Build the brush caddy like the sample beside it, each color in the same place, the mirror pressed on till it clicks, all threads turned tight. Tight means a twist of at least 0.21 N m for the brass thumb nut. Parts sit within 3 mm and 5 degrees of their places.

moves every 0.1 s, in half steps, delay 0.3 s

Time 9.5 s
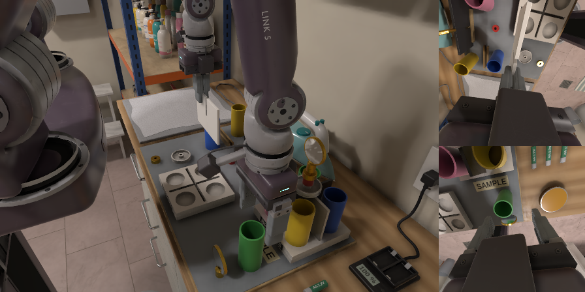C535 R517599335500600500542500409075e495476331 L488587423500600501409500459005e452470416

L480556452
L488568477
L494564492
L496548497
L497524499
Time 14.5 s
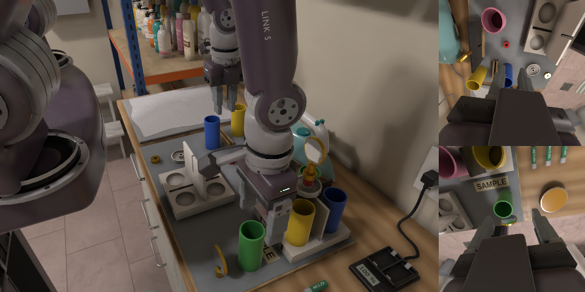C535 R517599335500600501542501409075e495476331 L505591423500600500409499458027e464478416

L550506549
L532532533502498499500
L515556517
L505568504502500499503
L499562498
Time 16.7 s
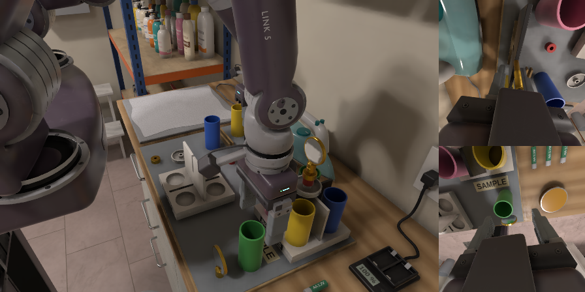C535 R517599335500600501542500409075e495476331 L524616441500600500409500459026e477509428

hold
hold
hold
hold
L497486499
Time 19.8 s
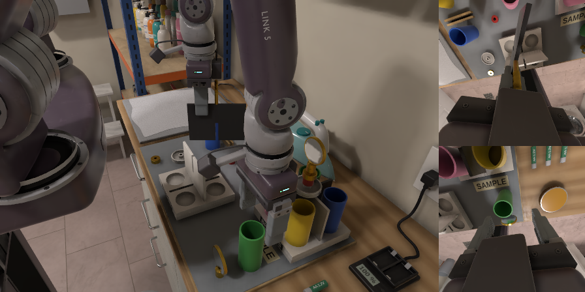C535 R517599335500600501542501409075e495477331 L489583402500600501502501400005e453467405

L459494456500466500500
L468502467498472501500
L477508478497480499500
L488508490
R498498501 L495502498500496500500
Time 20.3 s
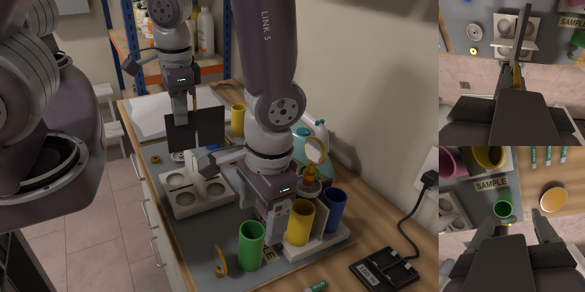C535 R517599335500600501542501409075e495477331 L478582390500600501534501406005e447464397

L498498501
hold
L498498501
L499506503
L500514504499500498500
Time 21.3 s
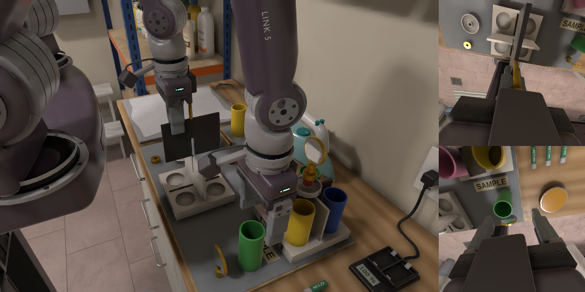C535 R517599335500600501542501409075e495477331 L477587388500600500541500409005e449466395

L498542501
L496528502
L498514501
L497508499
L496508500
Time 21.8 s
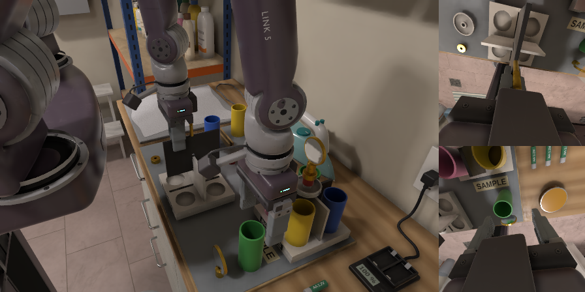C535 R517599335500600501542501409075e495477331 L477599388500600500541500409005e457474393

L496504502
hold
hold
hold
hold
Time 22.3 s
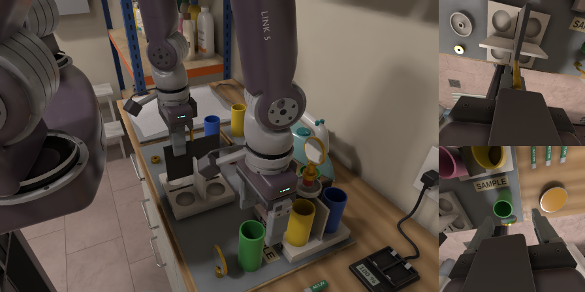C535 R517599335500600501542501409075e495477331 L477601388501600500541500409005e459477393

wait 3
L496514502
L496530502
L496532502502500495500
L496526500504500489500
L493518499e470524498
L496508500
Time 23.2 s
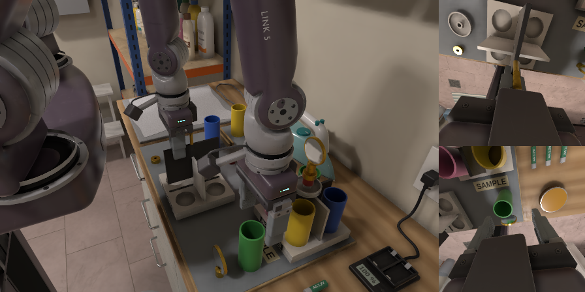C535 R517599335500600501542501409075e495477331 L476605388500600500541500409005e461480392

L498504501
L501502497
L500500496
L496500497499500503500
L497500499496500505500
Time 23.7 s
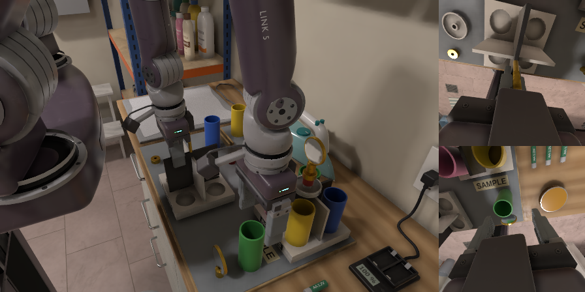C535 R517599335500600501542501409075e495477331 L476610388505600501541499409005e458485392

L499502503496500505500
L497504504
L496504505499500503500
L497502504
L498504501
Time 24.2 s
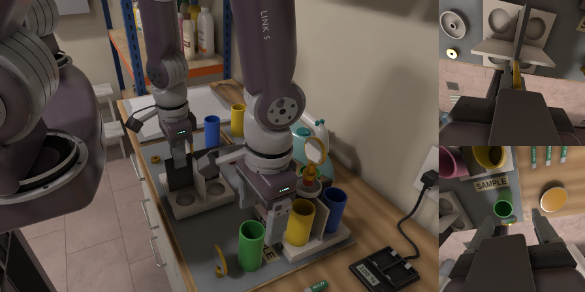C535 R517599335500600501542500409075e495476331 L476610388502600500541499409005e465484391

hold
hold
hold
hold
L498500501
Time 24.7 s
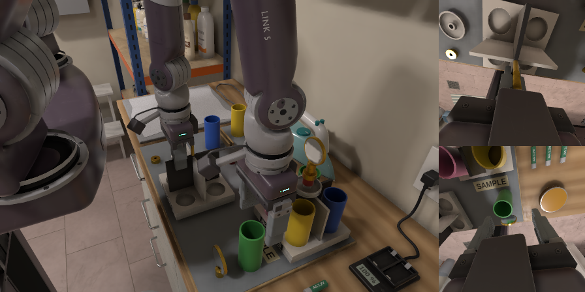C535 R517599335500600501542501409075e495476331 L477612388500600500541500409005e467485391

hold
L498500501
L498500501500500500513
hold
hold
hold
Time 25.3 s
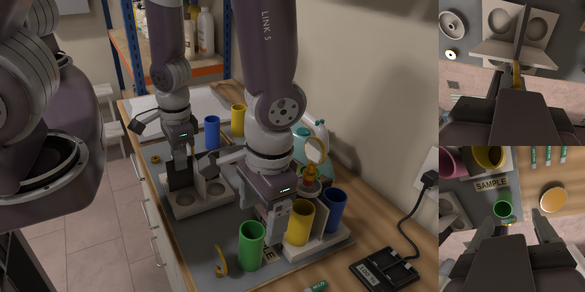C535 R517599335500600501542501409075e495476331 L477612388500600500541500409005e468486391

hold
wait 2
Le511500499
Le511500499
hold
L496496502
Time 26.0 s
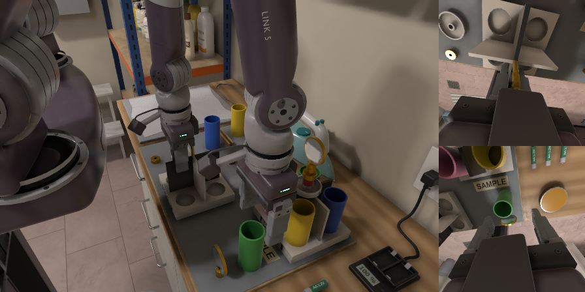C535 R517599335500600501542501409075e495476331 L477612388500600500541500409018e468486391

L496488502
L496478502
L497474499
L497472499
L496454500498502501500
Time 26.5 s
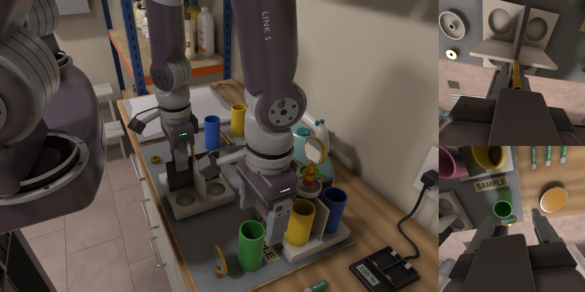C535 R517599335500600501542501409075e495476331 L477611388500600500541500409018e468485391

L496430502498504501504
L498410501498506501500
L497400504500508500503
L500414513501510502500
L506436524501512502509
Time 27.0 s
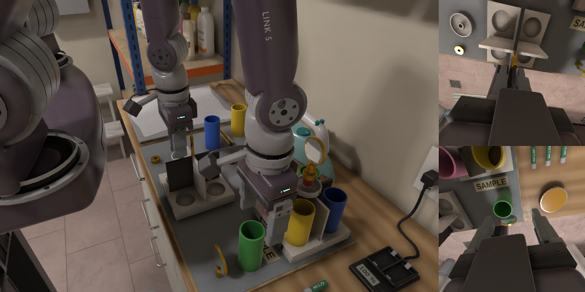C535 R517599335500600501542501409075e495477331 L477599388501600500540499408022e460474393

L516472544501518502500
L522508565501524502510
L526532581500528500500
L528544591502530499510
L526548595502532499500
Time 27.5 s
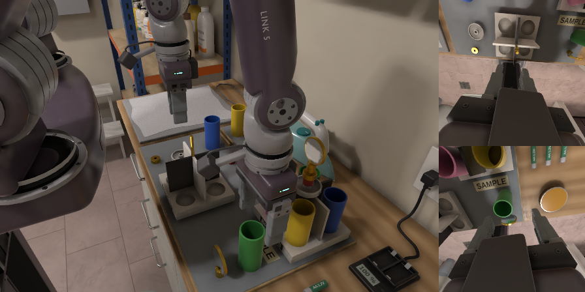C535 R517599335500600501542501409075e495477331 L478580394500600500529500404034e447461399

L526548595502532499510
L526550595502532499500
L528550594502532499508
L527546587501530497500
L524540578501526497503
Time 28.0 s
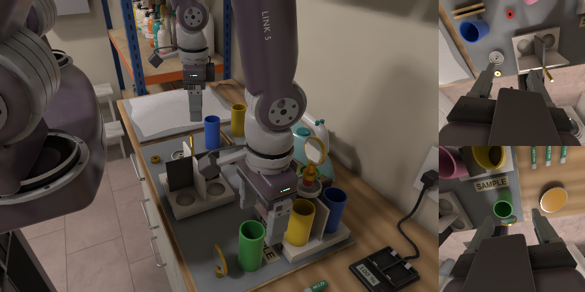C535 R517599335500600501542501409075e495476331 L487592418499600499501499400064e458471414

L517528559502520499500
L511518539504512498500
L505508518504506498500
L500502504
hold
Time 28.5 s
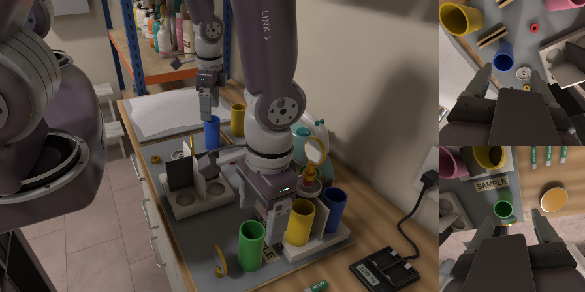C535 R517599335500600501542500409075e495476331 L494603439500600499475499403075e465483430

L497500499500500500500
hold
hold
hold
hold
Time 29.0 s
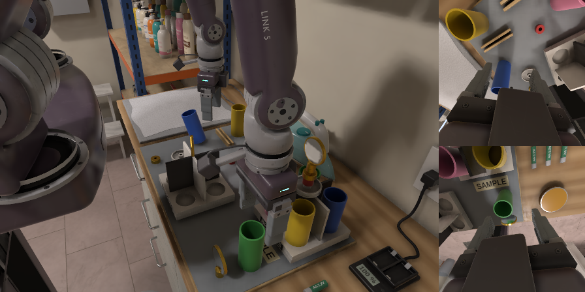C535 R517599335500600501542501409075e495476331 L495604441500600500473500404075e466485431

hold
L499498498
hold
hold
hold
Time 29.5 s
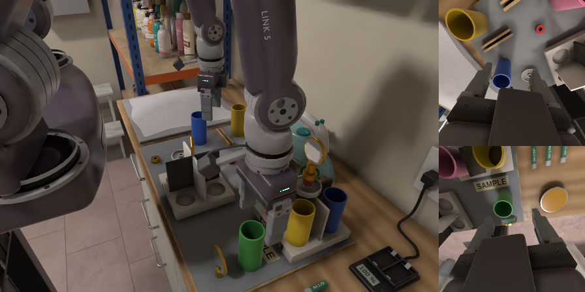C535 R517599335500600501542500409075e495476331 L495605442500600500473500404075e466485431

L484498508
L470498515
L460498523
L453498526
L460498523
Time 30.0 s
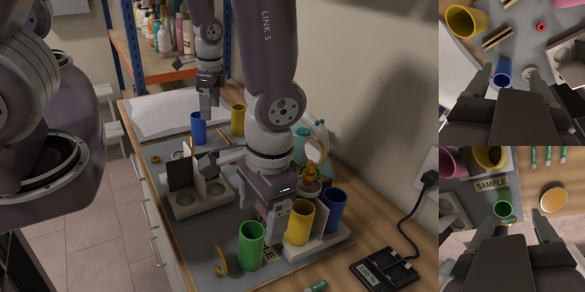C535 R517599335500600501542501409075e495476331 L493605443500600500473500404075e465485432

L472498516
L484498508
hold
hold
hold
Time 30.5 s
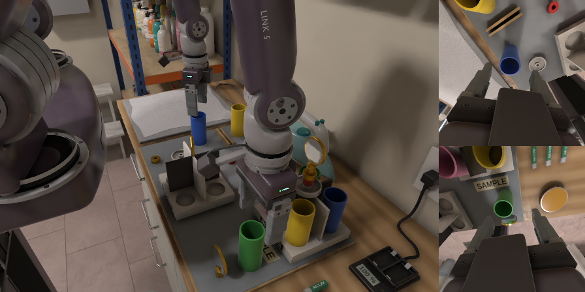C535 R517599335500600500542500409075e495476331 L484604448500600500473500404075e461482437

L501520502500500500487
L502542504
L500546504
L499540503
L497526499
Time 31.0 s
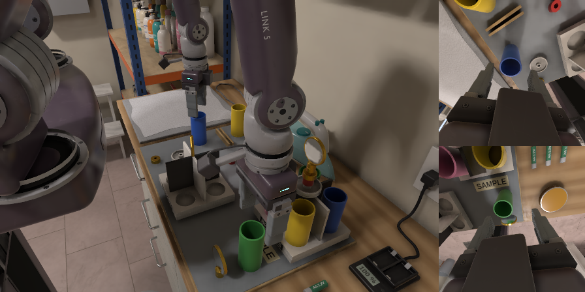C535 R517599335500600501542500409075e495476331 L484608449500600500473500404062e462484438

L496512497
hold
hold
L498498501500500500460
L498500501500500500460
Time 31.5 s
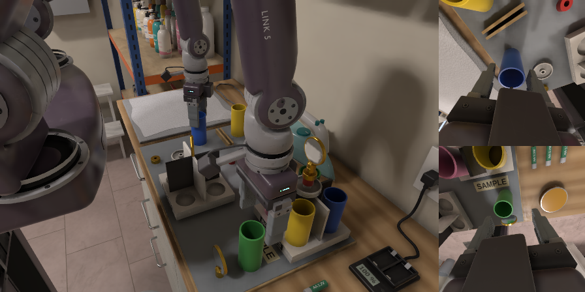C535 R517599335500600500542500409075e495476331 L484616449500600500473500404062e465492440

L499500498500500500460
L499500498500500500490
L497500499499500498490
L497500499499500498490
hold
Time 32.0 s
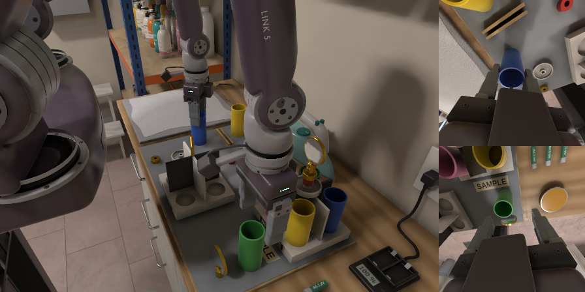C535 R517599335500600500542500409075e495476331 L484616449500600500473500404047e466492440

hold
hold
hold
L499484498
L499466498
L500452491
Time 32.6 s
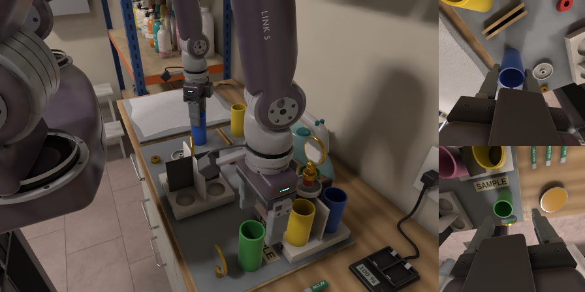C535 R517599335500600501542500409075e495476331 L484616449500600500473500404047e465492440

L502446477
L509446451500502500500
L515450427
L517450415500504500500
L517450410
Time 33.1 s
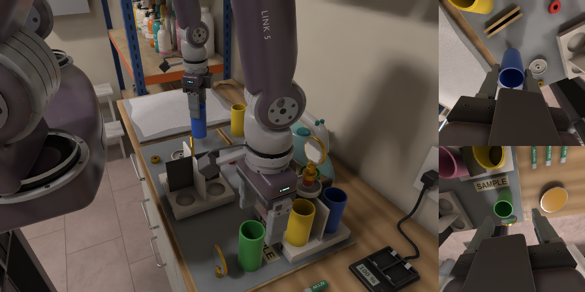C535 R517599335500600500542500409075e495476331 L484606447501600500473500404047e462484436

L518448408498504501500
L518448408
L518450408498502501500
L518450408498504501500
L519448410
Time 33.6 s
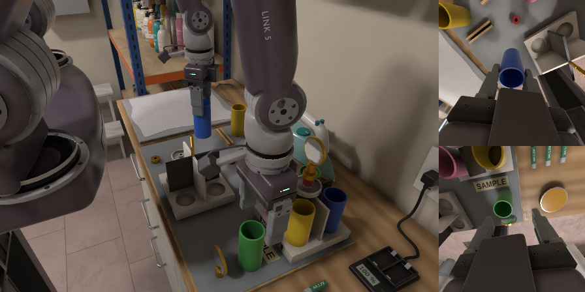C535 R517599335500600500542500409075e495476331 L489593424500600501470501405047e459473418

L520450411499502498500
L517460415500504500500
L515474423
L510506445497502499500
L506538468
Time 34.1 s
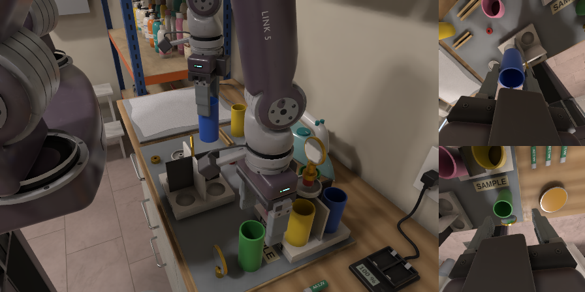C535 R517599335500600500542500409075e495476331 L494579399500600501468501405047e453466402

L502564486
L501578497
L498582501
L496578502
L496564502
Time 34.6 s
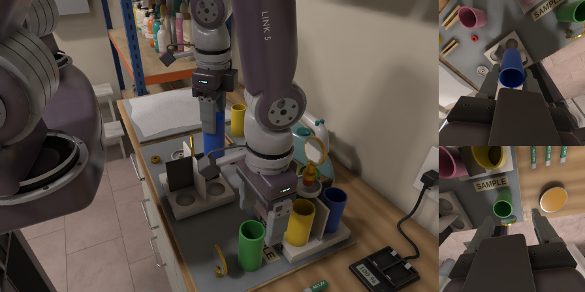C535 R517599335500600501542501409075e495476331 L497584386500600500466500406047e457470395

L496544502500502500500
L496522502
hold
hold
hold
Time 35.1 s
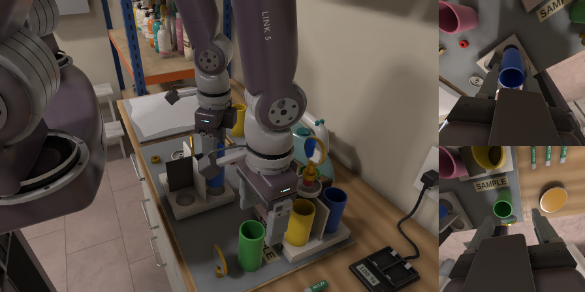C535 R517599335500600501542501409075e495476331 L497603386500600500465500406047e467483393

hold
hold
L496498502
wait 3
L497516504499500498500
L499532507
L498526505
L498514501
